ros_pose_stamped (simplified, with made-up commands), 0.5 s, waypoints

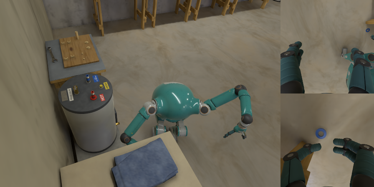R 395 -199 132, 1 0 -100, -91 42 -1, 27, tips 0 -23 129, 12 22 131, -12 22 130. L 424 427 672, 0 1 -100, 0 -100 -1, 126, tips 0 75 145, 12 -74 147, -12 -74 147. Base. Camera 1218 -380 2001, -69 4 -73, 2 100 3
right_pose: {position: {x: 0.3952, y: -0.1985, z: 0.1317}, orientation: {x: -0.540, y: 0.842, z: -0.002, w: 0.003}}
right_gripper: {position: 0.0273}
right_thumb: {thumb_x: 0.0000, thumb_y: -0.0229, thumb_z: 0.1292}
right_index: {index_x: 0.0115, index_y: 0.0215, index_z: 0.1305}
right_middle: {middle_x: -0.0115, middle_y: 0.0215, middle_z: 0.1304}
left_pose: {position: {x: 0.4244, y: 0.4274, z: 0.6718}, orientation: {x: -1.000, y: 0.001, z: 0.002, w: 0.003}}
left_gripper: {position: 0.1261}
left_thumb: {thumb_x: 0.0000, thumb_y: 0.0751, thumb_z: 0.1454}
left_index: {index_x: 0.0115, index_y: -0.0741, index_z: 0.1465}
left_middle: {middle_x: -0.0115, middle_y: -0.0741, middle_z: 0.1465}
base: {forward: 0.0000, left: 0.0000, turn_left: 0.000}

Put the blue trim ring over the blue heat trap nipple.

right_pose: {position: {x: 0.4101, y: -0.1943, z: 0.1056}, orientation: {x: -0.540, y: 0.842, z: -0.001, w: 0.003}}
right_gripper: {position: 0.0275}
right_thumb: {thumb_x: 0.0000, thumb_y: -0.0227, thumb_z: 0.1292}
right_index: {index_x: 0.0115, index_y: 0.0214, index_z: 0.1306}
right_middle: {middle_x: -0.0115, middle_y: 0.0214, middle_z: 0.1305}
left_pose: {position: {x: 0.4245, y: 0.4274, z: 0.6717}, orientation: {x: -1.000, y: 0.001, z: 0.002, w: 0.003}}
